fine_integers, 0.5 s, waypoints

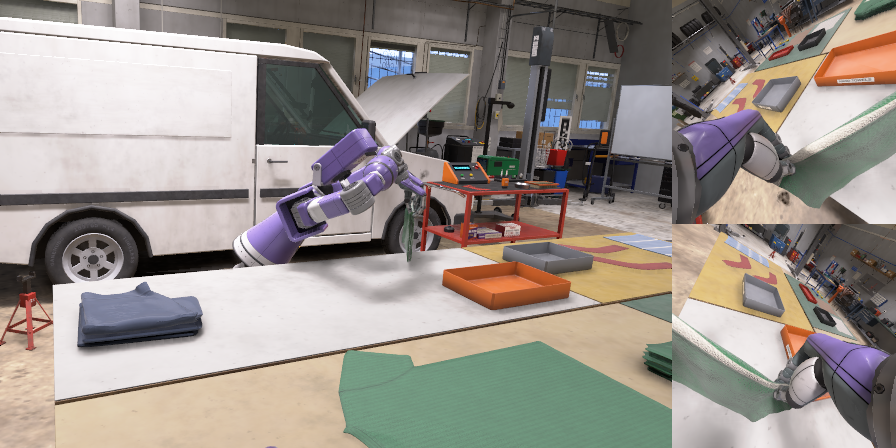R 500 -120 222, 0 0 -100, 100 4 0, 0, tips 16 36 124, 21 50 126, 7 52 126, -13 47 122. L 491 116 222, 0 0 -100, -100 -4 0, 0, tips 17 -37 125, 21 -52 126, 6 -51 125, -13 -47 122. Base. Camera 499 -2176 615, -14 97 -22, 99 15 5
50032,-11952,22178,21797,22618,76,0,1570,3637,12448,2113,5031,12563,733,5162,12579,-1273,4690,12174,49120,11588,22181,-22647,21723,-22,0,1722,-3697,12495,2108,-5188,12612,624,-5058,12542,-1261,-4681,12192,0,0,0

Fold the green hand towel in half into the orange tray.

48608,-11701,22247,22172,22218,-57,0,2148,7897,10003,1840,2410,11155,472,3755,11787,-1271,4708,12171,48641,11857,22316,-22265,22116,-23,0,2152,-8090,9933,1841,-2424,11184,487,-3786,11799,-1259,-4753,12174,-16,-10,-1
